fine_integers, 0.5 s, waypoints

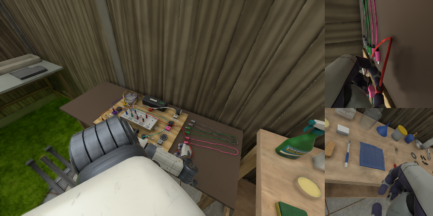R 392 -471 1202, 0 0 -100, 100 0 0, 6, tips 18 32 106, 18 62 108, 7 44 74, -10 40 66, -22 39 59. L 369 343 834, -16 75 -64, -98 -21 0, 1, tips 17 -35 105, 23 -57 108, 7 -45 62, -10 -42 56, -22 -42 51. Base. Head 58 43. Camera 93 70 1558, 38 62 -69, 85 -52 0
39199,-47084,120201,-22220,-22193,79,646,1809,3152,10620,1824,6242,10785,659,4354,7386,-980,4029,6599,-2151,3948,5939,36919,34279,83425,-19037,15439,8886,55,1675,-3539,10495,2344,-5722,10787,657,-4465,6217,-1032,-4202,5578,-2187,-4168,5073,0,0,0,10195,7592

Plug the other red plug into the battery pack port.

39196,-47077,120166,-22219,-22192,80,672,1796,3134,10630,1822,6199,10742,659,4393,7362,-981,4024,6562,-2151,3946,5920,37004,34226,83425,-19038,15440,8885,18,2075,-4640,9895,2076,-4468,9918,658,-4477,6221,-1059,-4229,5556,-2146,-4166,5063,-6,10,-1,10177,7593
